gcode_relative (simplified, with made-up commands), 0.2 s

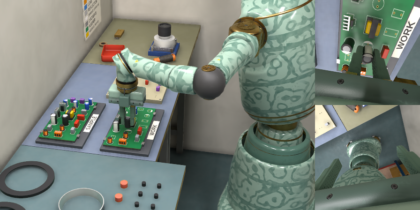R 402 -129 301, 0 0 -100, 0 -100 0, 110. L 420 493 45, 0 0 -100, -98 -21 0, 19. Base. Camera -228 1787 953, 33 -80 -51, -92 -39 1

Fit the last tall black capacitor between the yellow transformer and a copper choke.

T2 G91 G1 X0.0 Y0.0 Z-9.5 A0.0 B0.0 C0.0 S0.0
